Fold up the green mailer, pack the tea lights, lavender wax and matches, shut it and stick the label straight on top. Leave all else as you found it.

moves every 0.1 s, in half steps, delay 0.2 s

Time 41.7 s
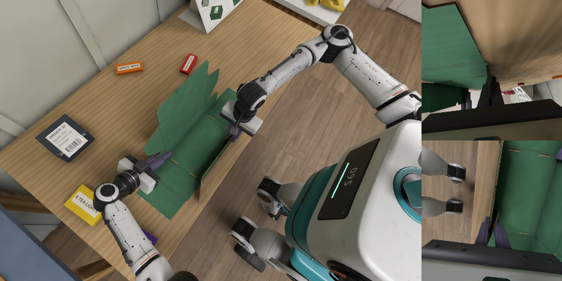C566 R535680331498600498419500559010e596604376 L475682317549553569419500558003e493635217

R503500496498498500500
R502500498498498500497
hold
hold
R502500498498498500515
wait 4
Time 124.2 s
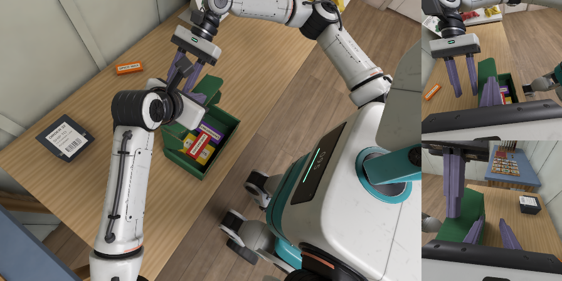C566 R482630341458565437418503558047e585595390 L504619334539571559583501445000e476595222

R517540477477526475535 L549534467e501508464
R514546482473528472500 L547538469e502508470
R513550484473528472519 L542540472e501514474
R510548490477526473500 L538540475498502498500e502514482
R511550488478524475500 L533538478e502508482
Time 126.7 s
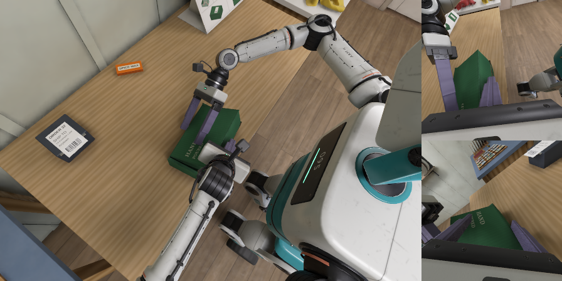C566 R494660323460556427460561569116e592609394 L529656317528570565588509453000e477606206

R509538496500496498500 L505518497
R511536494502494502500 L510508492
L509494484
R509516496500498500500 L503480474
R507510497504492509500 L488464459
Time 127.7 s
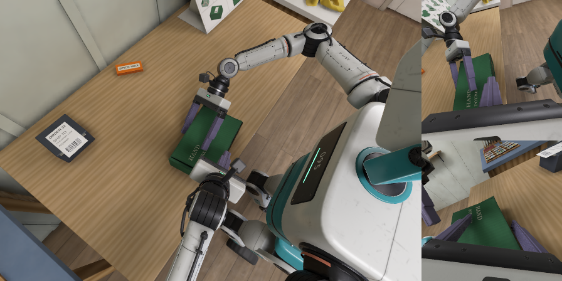C566 R498669322461555426440545566116e594615394 L522648303526570566588510454000e483603188

R504508503506494509500 L479476483
R502506502 L493492494
R499496504
R497480504
R493456503
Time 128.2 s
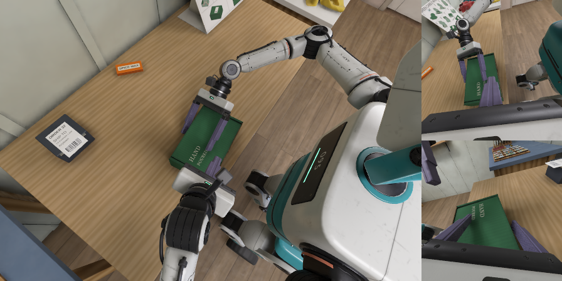C566 R499670323461555426430534563116e596618394 L515640296527570566588510453000e489601178

R491444504e495468503
R493450505e497468504
R495466503
R498482502
hold
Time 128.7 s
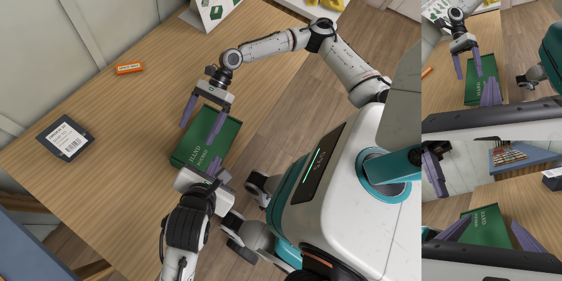C566 R497658324461556427430533563116e595611395 L515640296527570566588510453000e489602178

hold
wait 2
R496496518508496500460 L479504502504490491528
R494492542516490499460 L456508505511478478500
R488484571528482502460 L429512506515466464500
R483480594538476502460 L409514508517458455500e528512463
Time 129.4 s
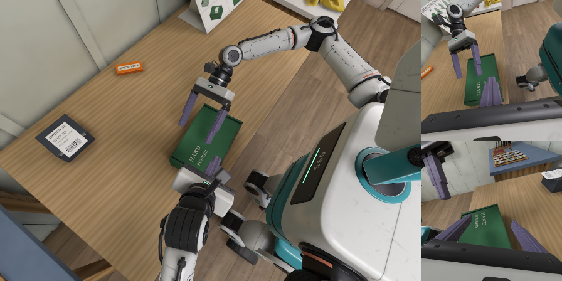C566 R497657325462558428429532563116e595610395 L513640297527569567589508456000e489602177

R483478605543474500460 L398516508520454453500
R483478607545474501460 L394516507520452453500
R480476608544474503460 L395516505520450451500
R481476606542474502460e453452468 L393516505520450451500
R485482585535480501473 L391516505520452453500
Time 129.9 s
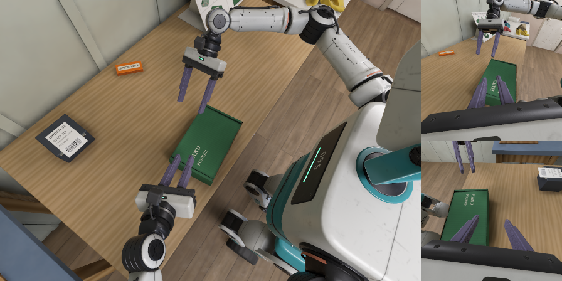C566 R493652350475579444416511554076e585599391 L489644299521546586596473491028e496607169

R490488557524488501500 L393516505520452453500
R496496530514494501500 L401518505517456455500
L410516502517460458500
L408514502517458458500
L398520500517454455500
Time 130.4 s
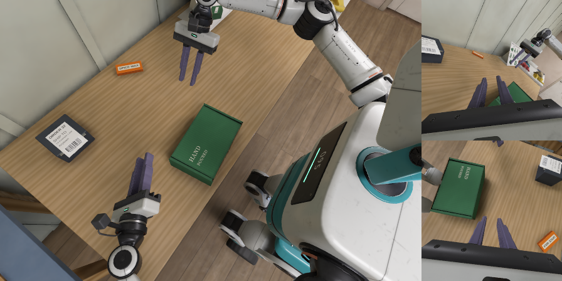C566 R490647369481591463409497541030e577592385 L460648300495526597571432521028e495612170

L392520499520452453500
L390522498520452453500
L392522499520450451500
L392522499520450451500
L407520497519458457500
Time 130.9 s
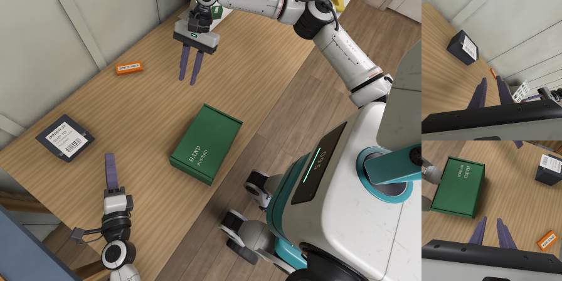C566 R490647369481591464409497541030e577591385 L432654300464519591524407528028e494626175

L429516498513468468500
L455510499508478481500
L482500498504490493500
L498500500
hold
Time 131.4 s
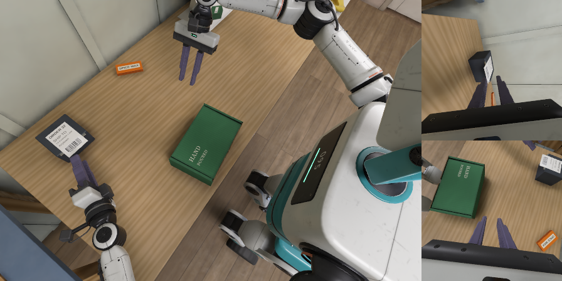C566 R490647369481591464409497541030e577591385 L410659299442523578482403515028e488625185

hold
hold
hold
L502500502
hold
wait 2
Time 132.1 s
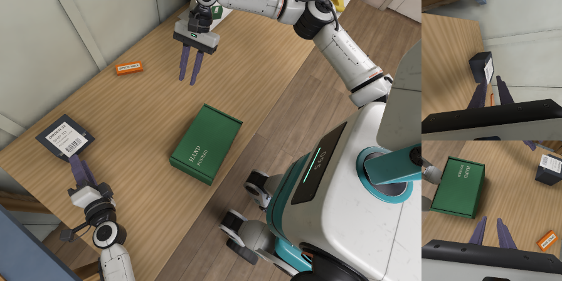C566 R490647369481591464409497541030e577591385 L410659300441523577481403515028e487624185

L493506507502506498500
L483514515502514498500
L471526523505524497500e498548538
L466532526507528495500e498568559
L471538523503520495500e499558563
L478522528503512496500e496536560
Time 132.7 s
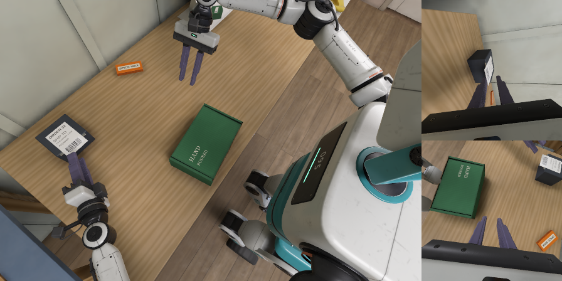C566 R490647369481591464409497541030e577591385 L406661303450521584482403514028e487630190

L483512531e496524552
L486508530e498518542
L489506522
L491502516
L496502509
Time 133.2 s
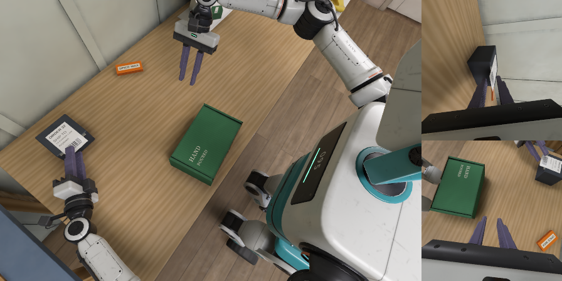C566 R490647369481591464409497541030e577592385 L400668311460521589480403514028e486640206

L499500504
hold
L500500500500500500472
L500500500
hold
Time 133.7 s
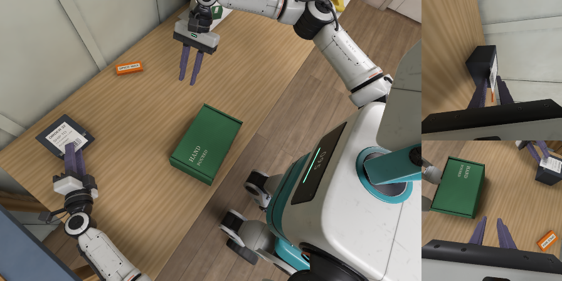C566 R490647369481591464409497541030e577592385 L399668313460521589480403514028e486641209

hold
hold
hold
hold
L500506498
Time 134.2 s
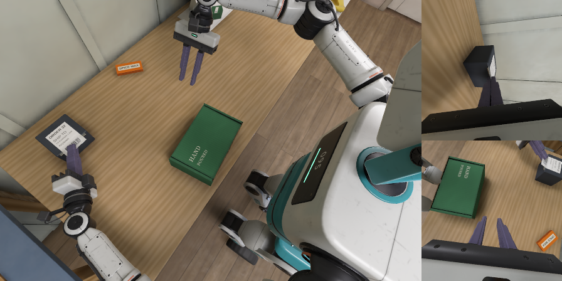C566 R490647369481591464409497541030e577591385 L399667313460520589481403513000e485641209

L500498498
L500486498
L500472498
L500462498
L500458500
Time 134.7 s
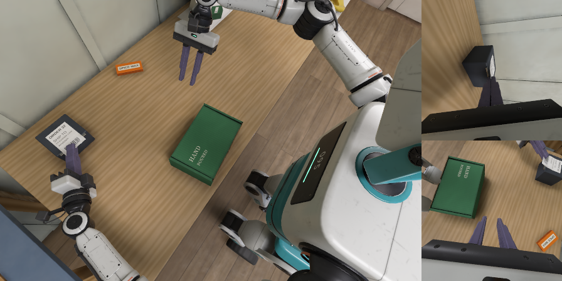C566 R490647369481591464409497541030e577592385 L399665313460521589480403514000e485639208

L500454500
L500450500
L500458500
L500472500
L500486500
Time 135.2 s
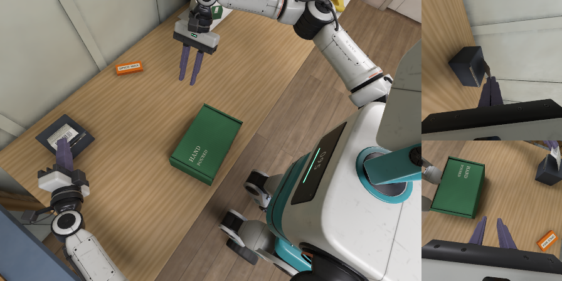C566 R490647369481591464409497541030e577592385 L399652313460521589480403514000e483632204

L500494500
hold
hold
hold
hold
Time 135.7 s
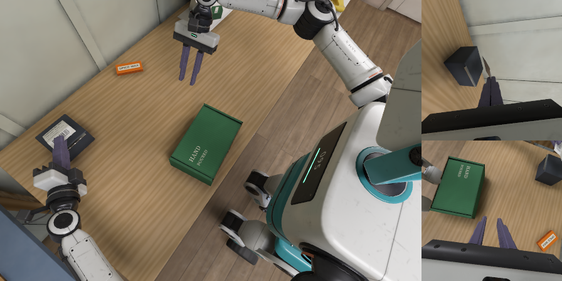C566 R490647369481591464409497541030e577592385 L399650313460521589480403514000e482630203

hold
L500502500
hold
hold
hold
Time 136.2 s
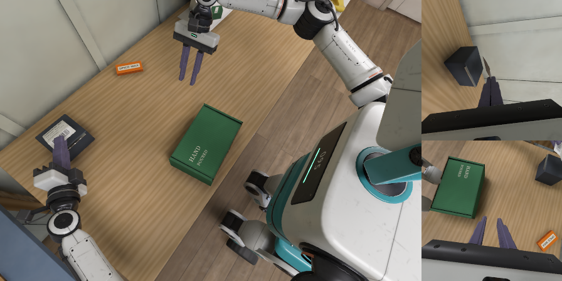C566 R490647369481591464409497541030e577592385 L399650313460521589480403514000e482630203

B496500500
B484500500
B469500500
R503496496500500500500 B455500500
B447500500
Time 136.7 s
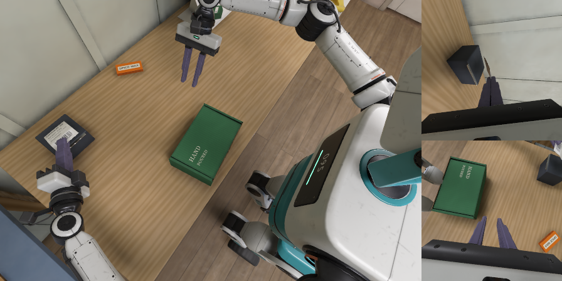C566 R493648367481591464409498541030e579592383 L402651311460521589480403514000e484630201

B446500500
B451500500
B461500500
B475500500
hold
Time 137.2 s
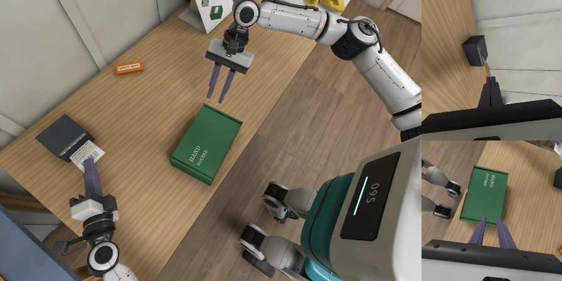C566 R516647351481591464409497541030e601592368 L426650295460521589480403514000e507630186

hold
L501504504 B500500500
L525496509495500497500
L546488513491498496500
L540492512493498496500
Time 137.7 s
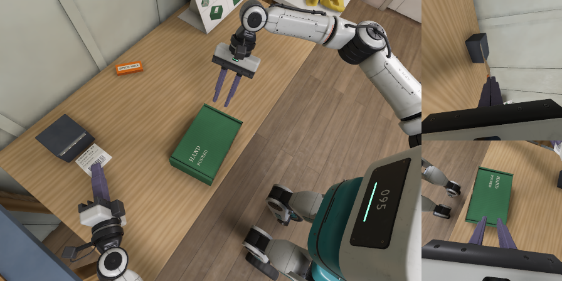C566 R520648349481591464409498541030e607592365 L430650293460522589479403515000e512630182

L527500507495498497500
L521498506495500497500
L521496508496500497500
L521498508496500497500e497470495
L519496506494500499500e496468497
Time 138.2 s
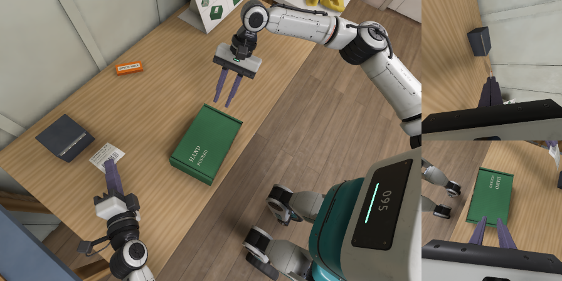C566 R520647349481591464409497541030e607592364 L439648296459529587476405520000e511619177

L519496506494500499500e496464499
L521496508496498497500e493450507
Re500502500 L521498508496498497500e494438509
Re500500502 L530498514497502495500e497472505
Re500500502 L532500515497504495500e504534493
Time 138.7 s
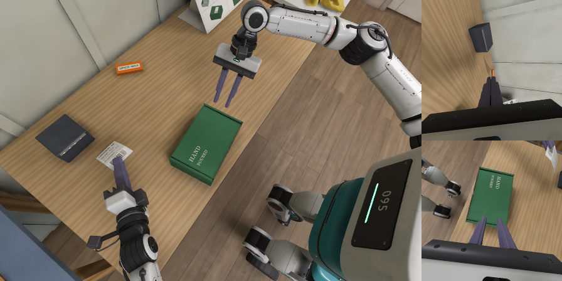C566 R520647349481591464409498541030e607592364 L445648298459533585475406524000e509608177

L527500506495498497500e509568484
L545492507489494496500e511560486
L574486519487494495500
L594486531489494496500
L607490538491494496500
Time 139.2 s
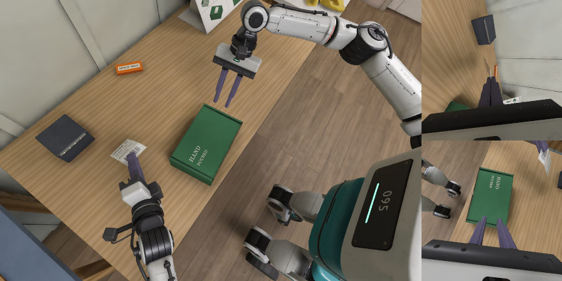C566 R520647349481591464409498541030e607592364 L456646301460540582471409530000e510614175

L614496541495494497500e493522535
L614500541502494502500e494528540
L614504541509496506500e501552543
L616510544514496509500e518598553
L616512544520494512500e544636566
